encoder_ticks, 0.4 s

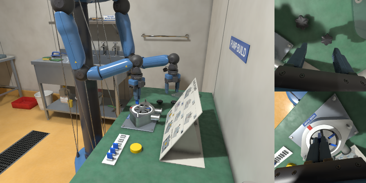R joints -39 2 106 0 -107 46, 363 13 138, 0 0 -100, 13 99 0, 7. L joints 10 4 99 0 -102 -46, 456 285 114, 0 0 -100, 58 81 0, 66. Torso joints 819. Base. Camera 995 -783 596, -57 72 -38, 79 62 -2
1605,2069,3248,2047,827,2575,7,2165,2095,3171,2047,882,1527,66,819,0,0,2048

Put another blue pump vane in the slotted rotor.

1598,2069,3217,2048,862,2586,0,2166,2095,3170,2048,882,1526,66,819,0,0,2048
